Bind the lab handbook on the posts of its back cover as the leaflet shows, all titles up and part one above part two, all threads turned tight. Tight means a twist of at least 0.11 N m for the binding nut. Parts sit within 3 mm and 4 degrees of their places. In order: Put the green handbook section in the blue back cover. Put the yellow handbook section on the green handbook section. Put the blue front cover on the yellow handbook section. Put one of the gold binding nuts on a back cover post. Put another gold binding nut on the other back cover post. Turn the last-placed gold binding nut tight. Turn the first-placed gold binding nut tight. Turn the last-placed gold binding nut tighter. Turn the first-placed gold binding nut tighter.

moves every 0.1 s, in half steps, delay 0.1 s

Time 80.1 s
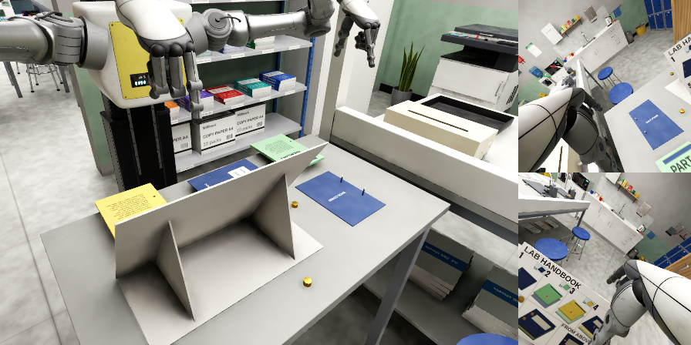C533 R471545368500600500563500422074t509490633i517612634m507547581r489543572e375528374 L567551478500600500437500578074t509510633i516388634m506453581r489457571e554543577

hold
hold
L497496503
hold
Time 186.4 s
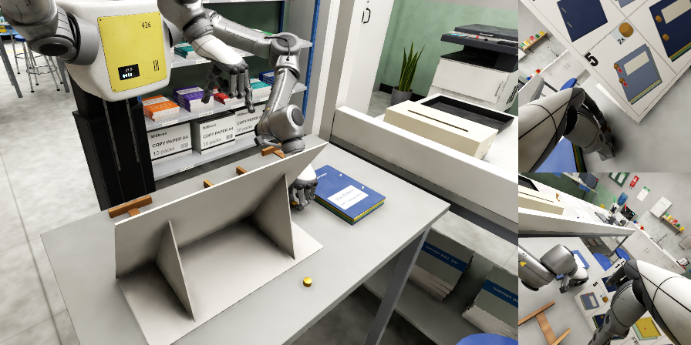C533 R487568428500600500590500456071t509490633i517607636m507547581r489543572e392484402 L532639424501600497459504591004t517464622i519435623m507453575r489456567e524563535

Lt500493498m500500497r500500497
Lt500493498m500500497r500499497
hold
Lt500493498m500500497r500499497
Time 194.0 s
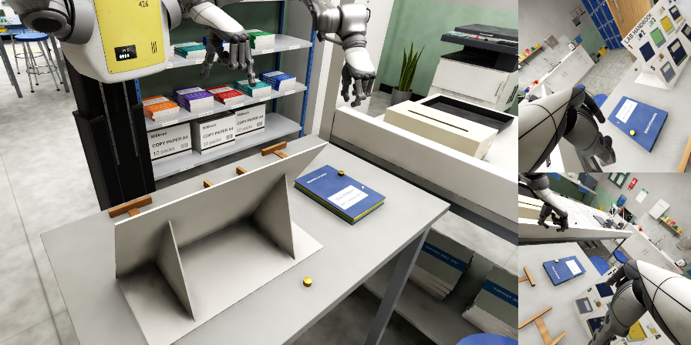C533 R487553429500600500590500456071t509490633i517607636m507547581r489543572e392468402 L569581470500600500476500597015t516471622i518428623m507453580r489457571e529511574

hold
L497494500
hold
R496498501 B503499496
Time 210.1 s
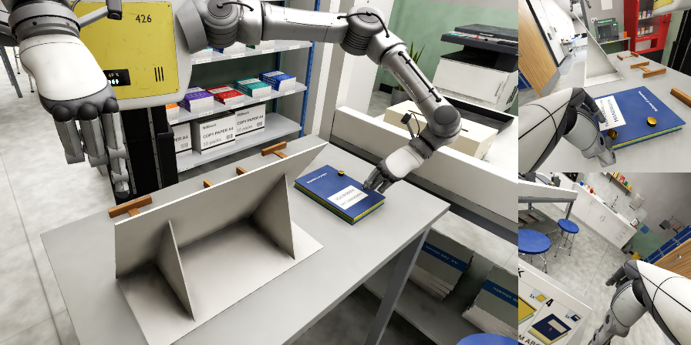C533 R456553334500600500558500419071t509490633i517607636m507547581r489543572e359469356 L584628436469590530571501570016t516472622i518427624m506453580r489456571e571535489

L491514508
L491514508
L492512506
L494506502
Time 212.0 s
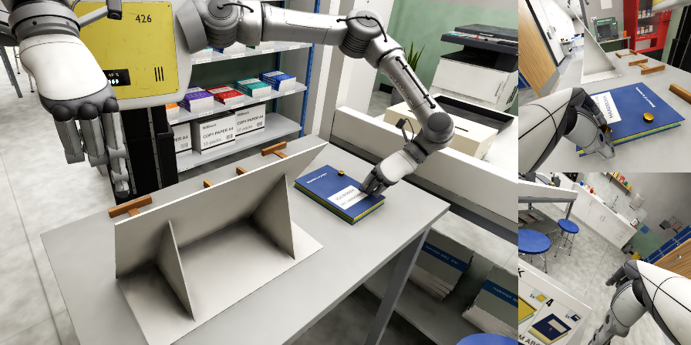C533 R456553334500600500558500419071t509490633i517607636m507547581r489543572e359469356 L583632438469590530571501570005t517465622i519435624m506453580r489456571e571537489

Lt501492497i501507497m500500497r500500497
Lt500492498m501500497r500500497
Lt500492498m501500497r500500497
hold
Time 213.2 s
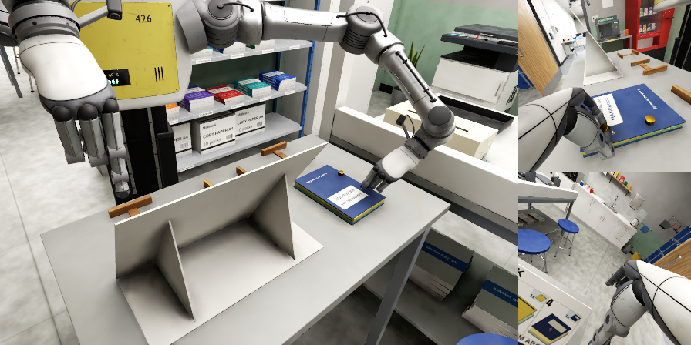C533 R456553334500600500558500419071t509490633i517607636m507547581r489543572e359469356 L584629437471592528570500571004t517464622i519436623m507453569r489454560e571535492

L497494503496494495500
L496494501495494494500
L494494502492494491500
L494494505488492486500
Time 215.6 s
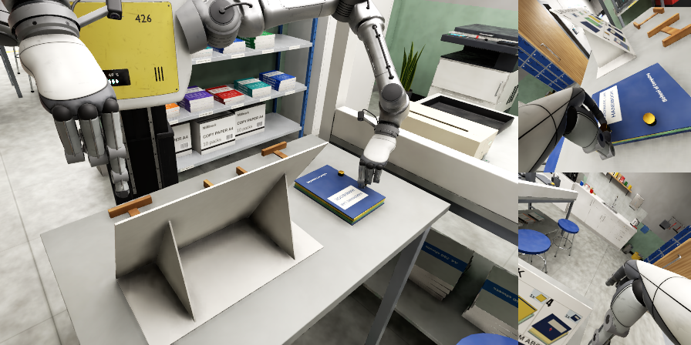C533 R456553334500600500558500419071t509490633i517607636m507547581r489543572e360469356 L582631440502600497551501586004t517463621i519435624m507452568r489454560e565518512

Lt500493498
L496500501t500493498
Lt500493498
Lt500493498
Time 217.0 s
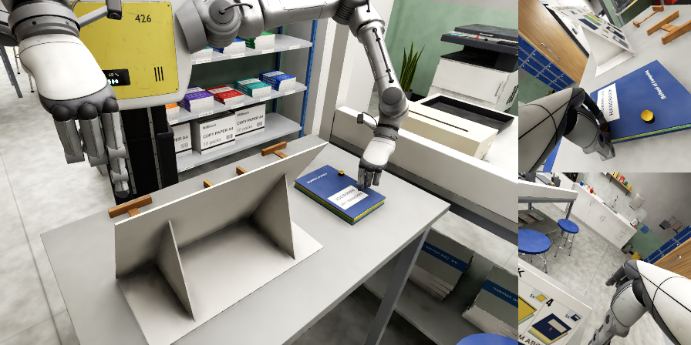C533 R456553334500600500558500419071t509490633i517607636m507547581r489543572e360469356 L582633440502600497551501586006t517465622i519434624m507452568r489454560e566519512

Lt500503500i500496500
Lt499506500i499492500m500501503r500501503
Li499492500m500501506r500503506
Lt500503500i499493500m500500506r500503507
L497496500i499496500m500500507r500502507
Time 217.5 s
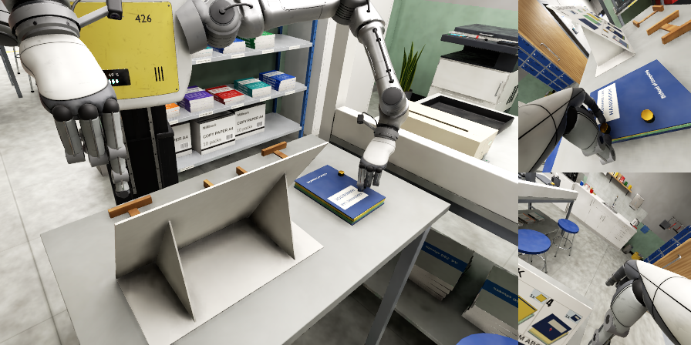C533 R456553334500600500558500419071t509490633i517607636m507547581r489543572e360469356 L582633440502600497551501586014t516471622i518427623m507453572r489456564e566519512

L497482500m499500506r500500505
L497468500i499501500m499500505r500500504
L497456503i500503500
L497454503r500500501
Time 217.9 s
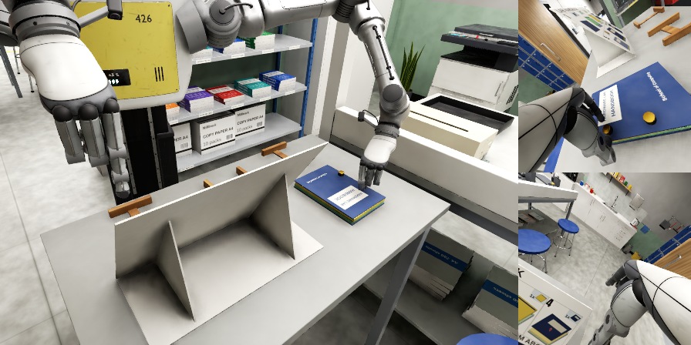C533 R456553334500600500558500419071t509490633i517607636m507547581r489543572e360469356 L582629439502600497551501586016t516471622i517425623m506453579r489457570e565516513

L497468503
L497486500
Li500501500
hold
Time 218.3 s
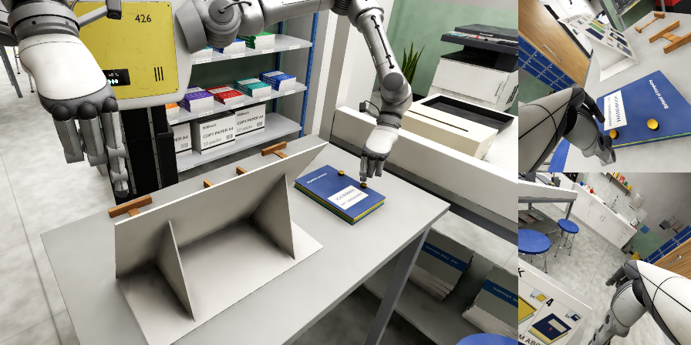C533 R456553334500600500558500419071t509490633i517607636m507547581r489543572e360469356 L582624440503600497551501586015t516471622i517427623m506453579r489457571e564514514

hold
R496492501 L497500503
R496484501e503488497 Le507496489
R497474503e506476498 Le508490485
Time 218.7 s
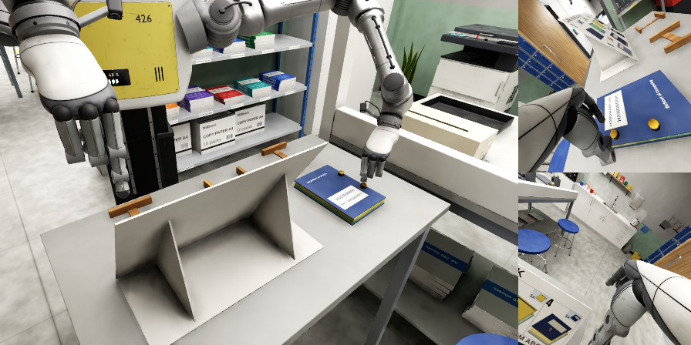C533 R456553334500600500558500419071t509490633i517607636m507547581r489543572e359469356 L582624440502600497551501586014t516471622i517427624m506453579r489457571e564514514

R497468503e506468498 Le510488484
R496466501e505468496 Le510492487
R496464501e503466497 Le510490487
R496468501e506472498 L498496501e508492488
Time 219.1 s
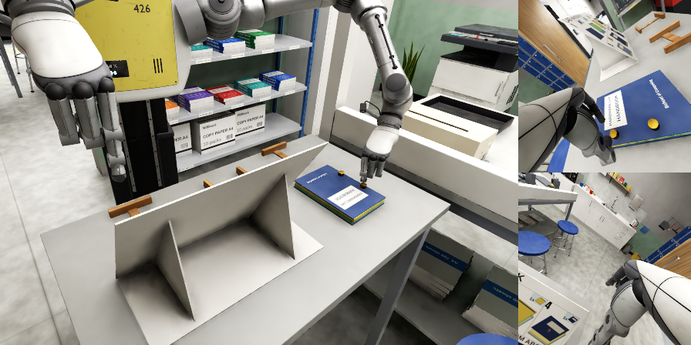C533 R456547334500600500559500419071t509490633i517607636m507547581r489543572e359462356 L582624440502600497551501586014t516471622i517427624m506453579r489457571e565511512

R497476503e506480498 L497496500e505496490
R498486501e506490498 Le503498495
hold
hold
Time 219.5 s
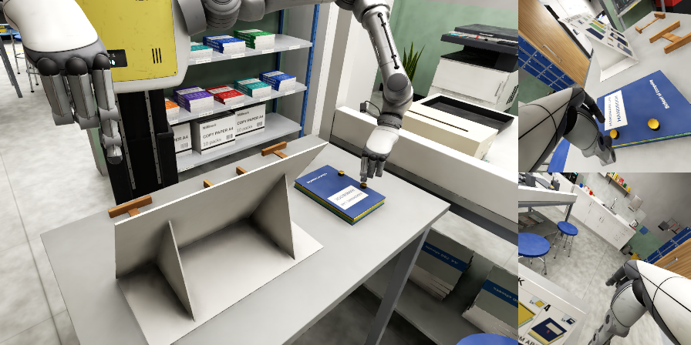C533 R456542335500600500559500419071t509490633i517607636m507547581r489543572e360457356 L582624440502600497551501586014t516471622i517427624m506453579r489457571e566509510

hold
hold
L499496498 B500499501
R496498501 L503498492500502500500 B498497503
L510498484500504500500 B497493507
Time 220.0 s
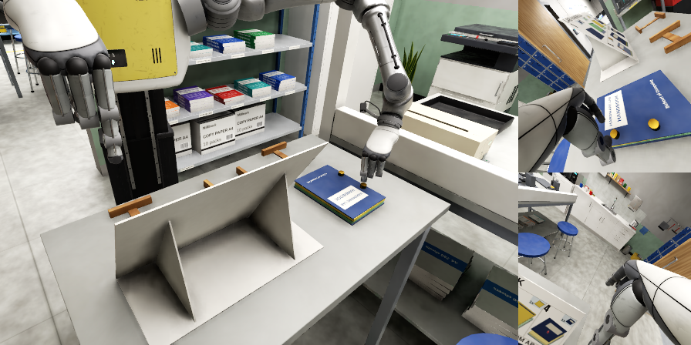C533 R456542334500600500559500419071t509490633i517607636m507547581r489543572e359457355 L583624439502600497551501586014t516471622i517427624m506453579r489457571e566510511

L513496478 B495490510
L515494474499504498500 B495489512
L515496474499504498500 B494489512
L516498476500504500500 B495489511
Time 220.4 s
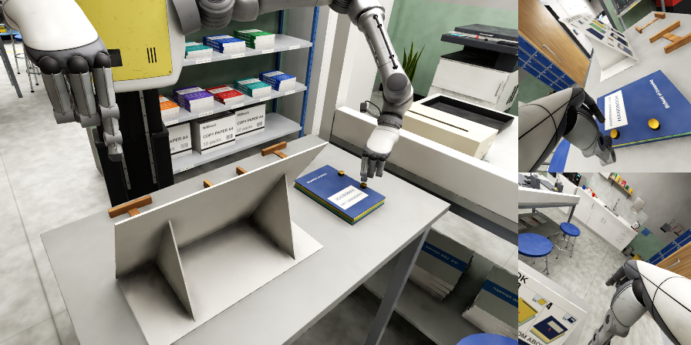C533 R455542336500600500561500421071t509490633i517607636m507547581r489543572e358457354 L583624439502600497551502586014t516471622i517427624m506453579r489457571e563512512

L514500480500504500500 B495491509
L507498486 B497494506
L502498493
L498498494 B500499502
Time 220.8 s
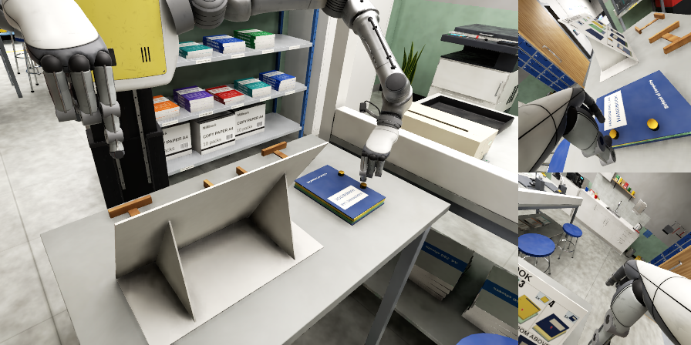C533 R455542337500600500563500422071t509490633i517607636m507547581r489543572e358457353 L582624440502600497551502586014t516471622i517427624m506453579r489457571e559515513

L495498491502502499500 B500500503
L495498488 B500500505
L493496482500504500500 B500500507
L492496478 B500500509
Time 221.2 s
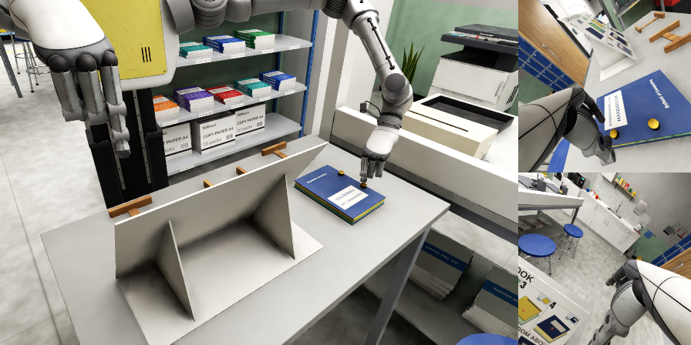C533 R457542337500600500564500423071t509490633i517607636m507547581r489543572e359457352 L582624439502600497552501586014t516471622i517427624m506453579r489457571e559516513

L491496474499504498500 B500500510
L491498471499506498500 B500500512
L489498465500506500500 B500500514
L489498459500506500500 B500500516
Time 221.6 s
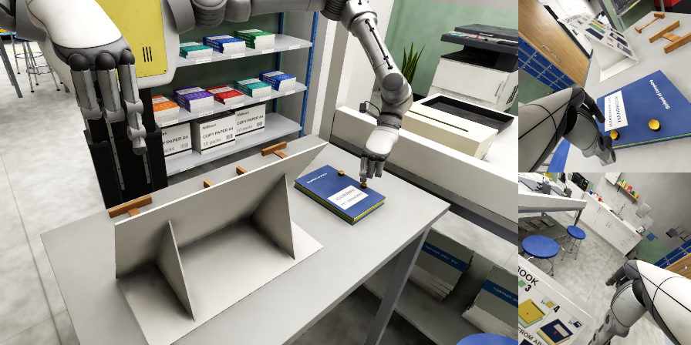C533 R461542339500600500566500425071t509490633i517607636m507547581r489543572e362457351 L582624439503600497552501585014t516471622i517427624m506453579r489457571e558517515

L489496457500508500500 B500500518
L487496454500508500500e510514462 B500500519
L484496451499508498500e513512460 B500500520
L483498446499508498500 B500500521
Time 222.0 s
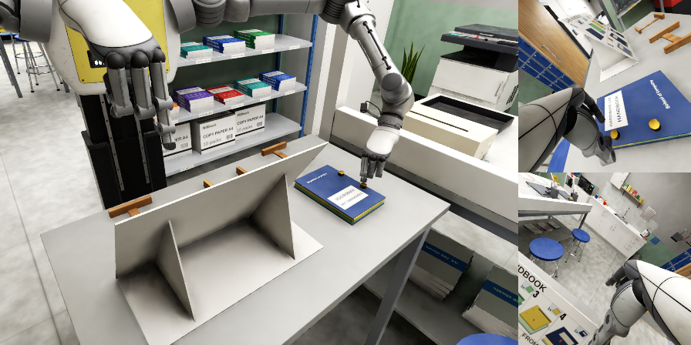C533 R468542342500600500570500428071t509490633i517607636m507547581r489543572e368457349 L582624439502600497552501585014t516471622i517427624m506453579r489457571e558520517

L485498445500508500500 B500500523
L485498442500510500500 B500500523
L483498441500510500500 B500500524
L482496439499510498500 B500500525
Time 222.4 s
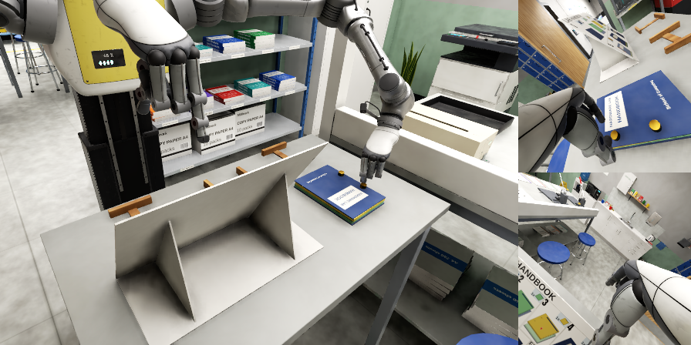C533 R476542346500600500574500433071t509490633i517607636m507547581r489543572e376458347 L582624439502600497552501585014t516471622i517427624m506453579r489457571e558523519

L481496437499510498500 B500500525
L482498439500510500500 B500500525
L482498436500510500500e510516447 B500500526
L482498436500510500500e510514444 B500500526
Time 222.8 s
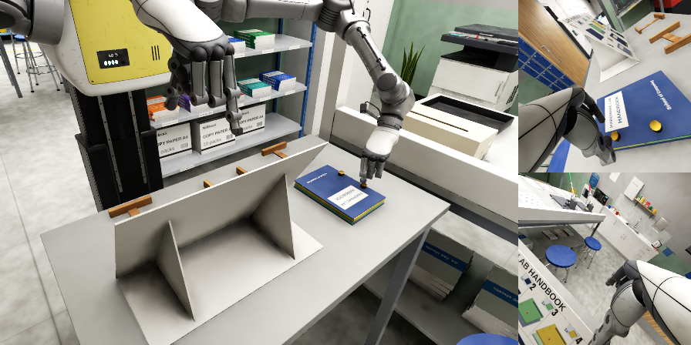C533 R485542352500600500579500438071t509490633i517607636m507547581r489543572e386458346 L582624439502600497552501585014t516471622i517427624m506453579r489457571e557526521

L482496436499510498500e510512444 B500500525
L482496439499510498500 B500500525
L482496439499510498500 B500500525
L482498442500510500500 B500500524
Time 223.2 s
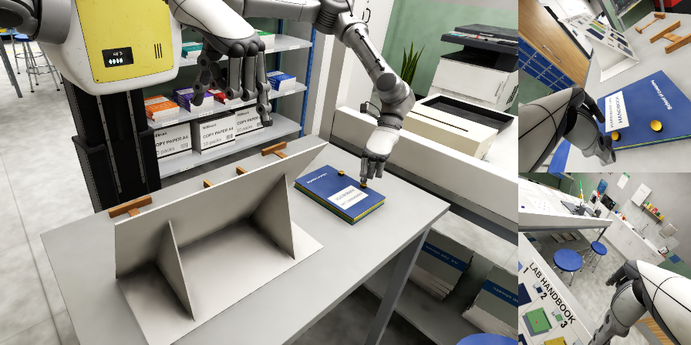C533 R494542358500600500583500444071t509490633i517607636m507547581r489543572e395457345 L582624438502600497552501585014t516471622i517427624m506453579r489457571e555528522

L485496442500508500500 B500500523
L485496445500508500500 B500500522
L484498448499508498500 B500500521
L486498449499508498500 B500500520
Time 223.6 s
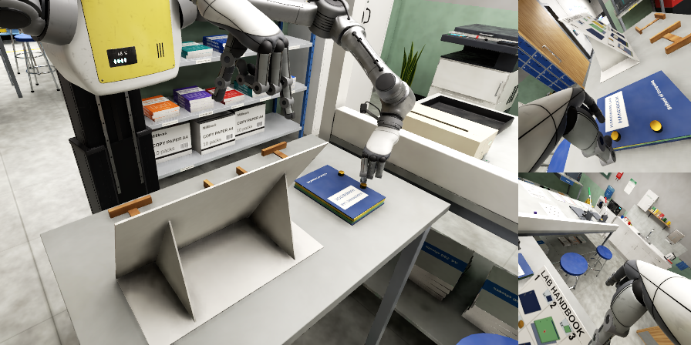C533 R503542365500600500587500451071t509490633i517607636m507547581r489543572e406457345 L582624438502600497552502585014t516471622i517427624m506453579r489457571e553532523

L487496454502508499500e507508449 B500500519
L488496458502508499500e507508452 B500500517
L488496461500506500500e503506461 B500500515
L490498467500506500500 B500500514
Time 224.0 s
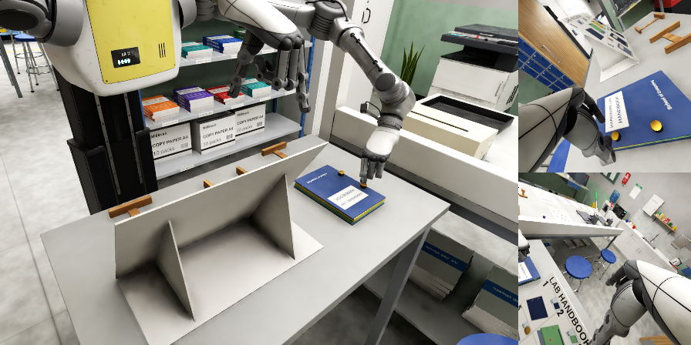C533 R507542370500600500589500455071t509490633i517607636m507547581r489543572e411457345 L582624438502600497552501585014t516471622i517427624m506453579r489457571e552533523

L490498469 B500500513
L489498475499504498500 B500500511
L493496480499504498500 B500500508
L494498484 B500500506
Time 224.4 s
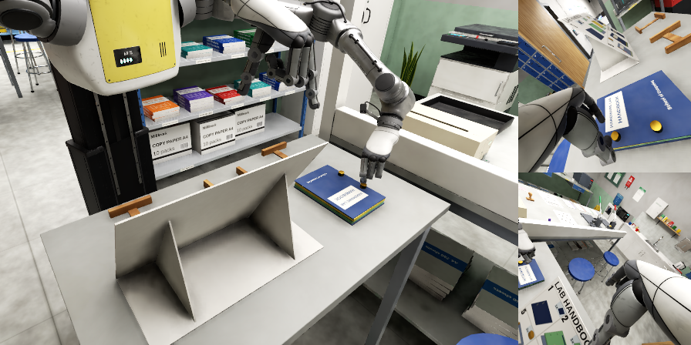C533 R511542373500600500591500458071t509490633i517607636m507547581r489543572e416457345 L582624438502600497552501585014t516471622i517427624m506453579r489457571e551534523

L495498488 B500500505
L495498494
L496496498
hold
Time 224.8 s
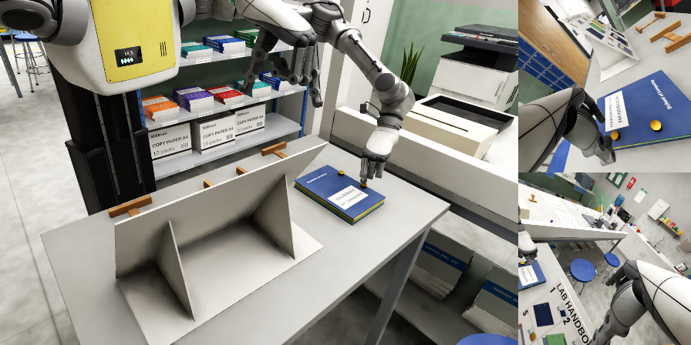C533 R512542374500600500591500459071t509490633i517607636m507547581r489543572e418457345 L582624438502600497552501586014t516471622i517427624m506453579r489457571e551535523

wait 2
Le497516497
Le492538506
Le488558510
Le483568511
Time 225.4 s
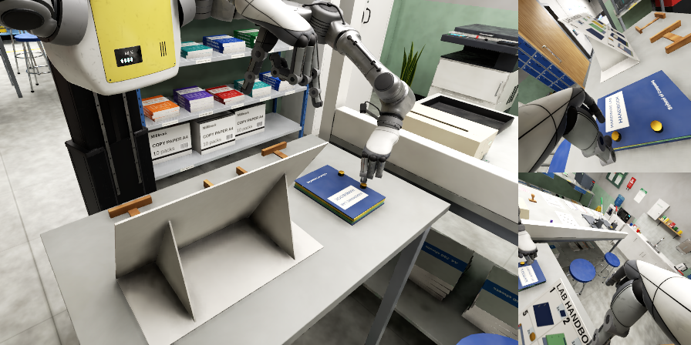C533 R512542374500600500591500459071t509490633i517607636m507547581r489543572e418457345 L582624438503600497552501585014t516471622i517427624m506453579r489457571e550538524

L497498500e481570506
Le479572500
Le476572494
L497498500e474572488
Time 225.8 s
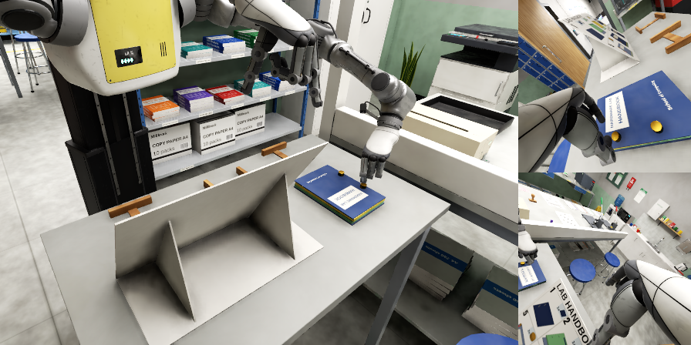C533 R512542374500600500591500459071t509490633i517607636m507547581r489543572e418457345 L582624438502600497552502585014t516471622i517427624m506453579r489457571e546551527

Le472572482
Le469570476
Le472560474
L497498500
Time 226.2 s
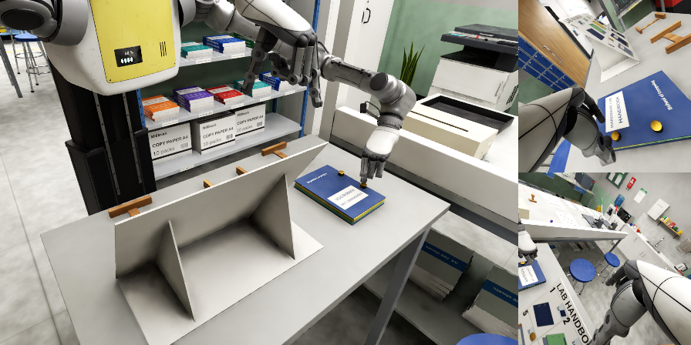C533 R512542374500600500591500459071t509490633i517607636m507547581r489543572e418457345 L582624438502600496552502586014t516471622i517427624m506453579r489457571e539568525

hold
hold
hold
Re505514490
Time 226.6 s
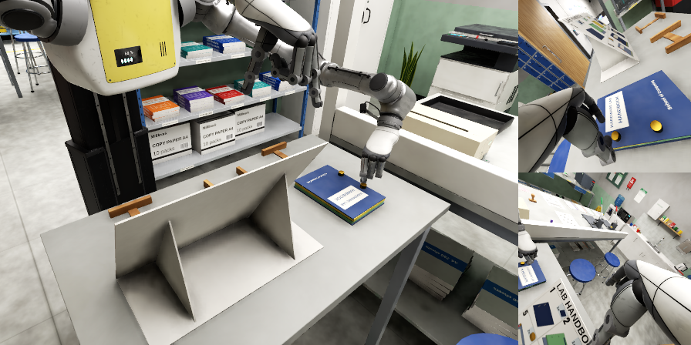C533 R512542374500600500591500459071t509490633i517607636m507547581r489543572e418457345 L582624438502600497552501585014t516471622i517427624m506453579r489457571e538569524

Re505532478
Re504546468
Re506552466
Re507548471
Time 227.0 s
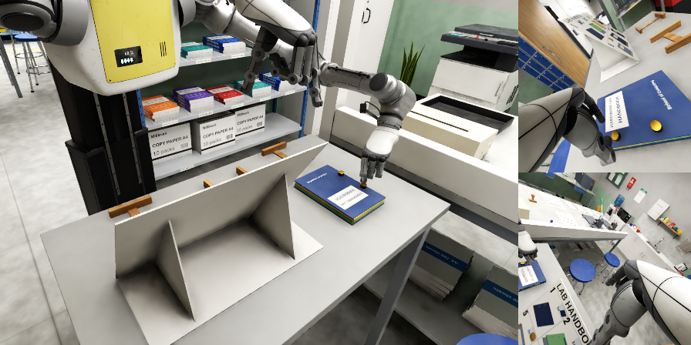C533 R512542374500600500591500459071t509490633i517607636m507547581r489543572e418462342 L582624438502600497552501585014t516471622i517427624m506453579r489457571e538569524

hold
hold
hold
R496514520503500497500 L497498503500492500500t500499501i500502500
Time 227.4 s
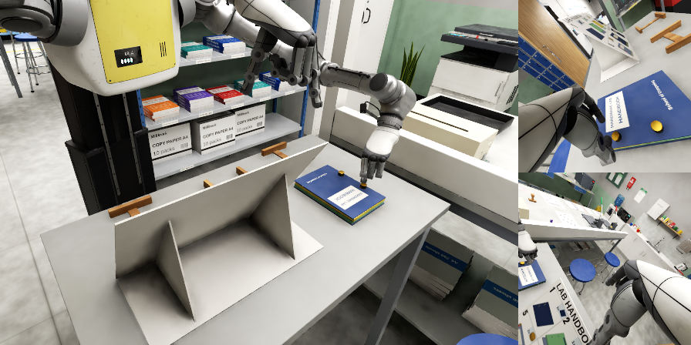C533 R512542374500600500591500459071t509490633i517607636m507547581r489543572e418467338 L582624438502600497552501585014t516471622i517427624m506453579r489457571e538569524

R494532536506502498500 L496498501500484500500t500498500i500503499
R493552556510504497500 L496500501500474500500t500499500i500501500
R494564570512506495500 L496500501498468501500t500498499i500502499
R495576580513506494500 L496500501498464501500t500500501i500501500
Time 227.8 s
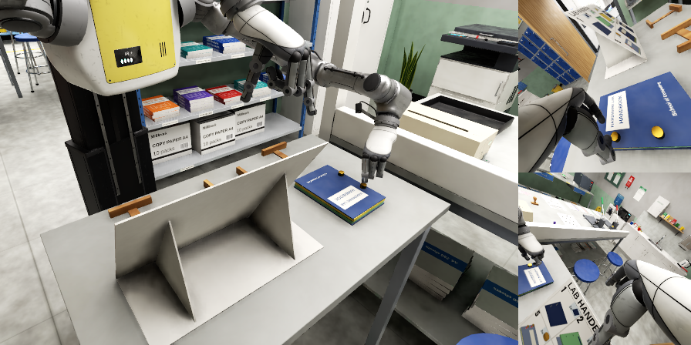C533 R511552385503600506590500456071t509490633i517607636m507547581r489543572e425470339 L582624438502600497537501593012t516469622i518428623m506453579r489457571e536572529

R498578581513506494500 L494500502500462500500t500500501
R504580578515506493500 L495500504500460500500
R510580573515506493500 L496498501498460501500
R516582571515506493500 L496500501498460501500
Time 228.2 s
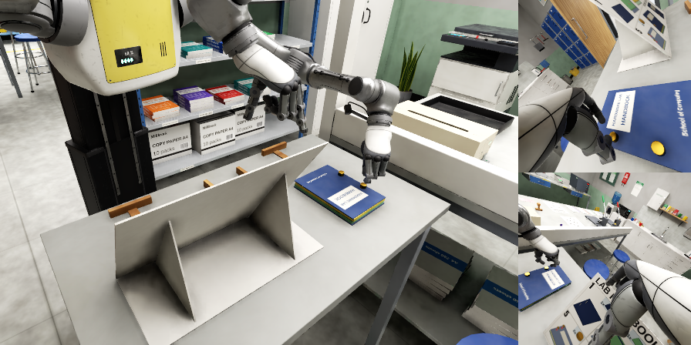C533 R513566399507599515588501453071t509490633i517607636m507547581r489543572e436476342 L581624439502600498513502599012t516469623i518428623m506453579r489457571e534574533

R522580568515506493500 L496500501499460498500
R526580564516506491500 L496500501499460498500
R529582562515506490500e566584528 L496500501500460500500e474532501
R537582558513506491500 L496500501498460501500
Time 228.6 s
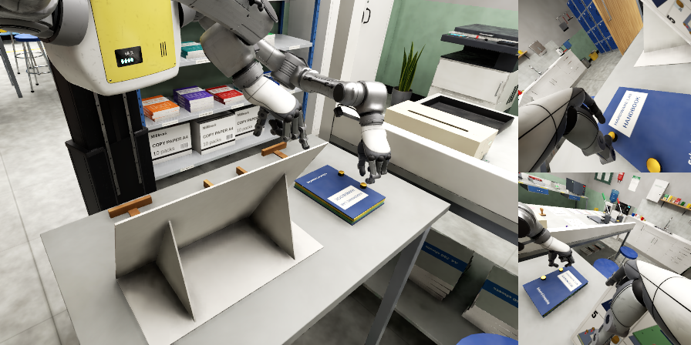C533 R519585416513596526586502449071t509490633i517607636m507547581r489543572e455495348 L581625439502600498481502598012t516469623i518428623m506453579r489457571e528581538

R542580556513506491500 L497498500498462501500
R547582552513506491500 L498500501499462498500
R553582547515506490500 L498500501499460498500
R559580544514508488500 L496502501500460500500
